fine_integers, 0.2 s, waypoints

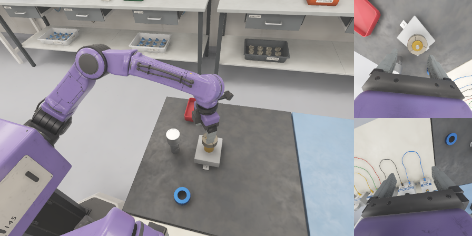R 587 -28 307, 0 0 -100, 0 100 0, 94. L 579 412 153, -1 0 -100, 63 -78 -1, 78. Base. Camera 668 -23 756, -26 59 -76, 94 33 -7
58662,-2778,30727,5,31396,11,9400,57912,41198,15274,-29561,-10505,87,7841,0,0,0

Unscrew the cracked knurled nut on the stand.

58646,-2784,30688,2,31409,3,9400,59942,41696,12265,-31437,-305,35,7841,1,0,0
